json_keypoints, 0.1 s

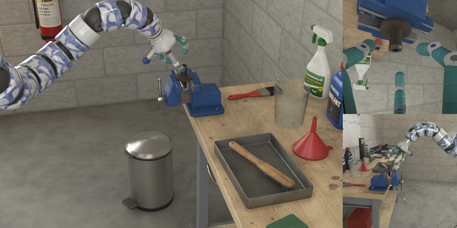R 764 217 1102, 53 30 -79, -8 95 30, 67, tips 0 -49 147, 33 19 147, -32 19 147. Camera 440 -1410 1844, 15 85 -50, 98 -19 -2
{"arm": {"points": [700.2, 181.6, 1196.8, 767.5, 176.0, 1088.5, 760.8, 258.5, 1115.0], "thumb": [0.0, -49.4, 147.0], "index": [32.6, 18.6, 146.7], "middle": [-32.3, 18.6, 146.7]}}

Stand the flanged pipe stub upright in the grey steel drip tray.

{"arm": {"points": [712.7, 178.0, 1193.8, 778.1, 180.5, 1086.6, 770.3, 250.4, 1108.9], "thumb": [0.0, -37.4, 147.0], "index": [27.7, 16.6, 146.7], "middle": [-27.3, 15.6, 146.8]}}
